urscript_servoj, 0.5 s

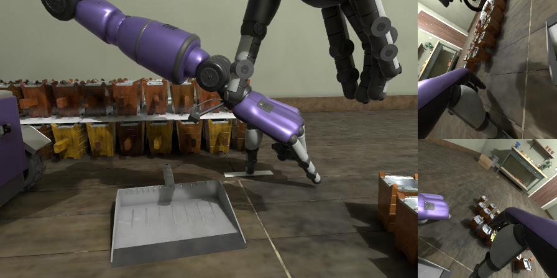R joints 58 15 -50 88 9 -76 49, 901 -105 294, 0 0 -100, 100 0 0, 168, tips 26 -18 216, 37 182 218, 7 183 219, -22 184 213, -49 181 180. L joints 55 3 -37 39 10 -22 -16, 998 197 30, 29 28 -91, -76 64 -5, 117, tips 31 16 217, 26 -180 218, 11 -76 130, -18 -70 116, -37 -68 105. Torso joints 92. Camera 713 -553 333, 10 96 -25, 99 -11 -1
servoj([1.0046, 0.2645, -0.8769, 1.5339, 0.1588, -1.3201, 0.8559]) # right
rq_move(0) # right
set_thumb([0.026, -0.018, 0.216]) # right
set_index([0.037, 0.182, 0.218]) # right
set_middle([0.007, 0.183, 0.219]) # right
set_ring([-0.022, 0.184, 0.213]) # right
set_little([-0.049, 0.181, 0.180]) # right
servoj([0.9626, 0.0608, -0.6459, 0.6739, 0.1680, -0.3856, -0.2756]) # left
rq_move(77) # left
set_thumb([0.031, 0.016, 0.217]) # left
set_index([0.026, -0.180, 0.218]) # left
set_middle([0.011, -0.076, 0.130]) # left
set_ring([-0.018, -0.070, 0.116]) # left
set_little([-0.037, -0.068, 0.105]) # left
set_torso([0.092])

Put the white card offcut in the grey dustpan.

servoj([1.0045, 0.2649, -0.8766, 1.5348, 0.1588, -1.3201, 0.8561]) # right
servoj([0.8474, 0.0875, -0.4947, 0.9009, 0.0558, -0.5416, -0.0837]) # left
rq_move(73) # left
set_thumb([0.027, 0.018, 0.216]) # left
set_index([0.026, -0.183, 0.218]) # left
set_little([-0.037, -0.068, 0.104]) # left
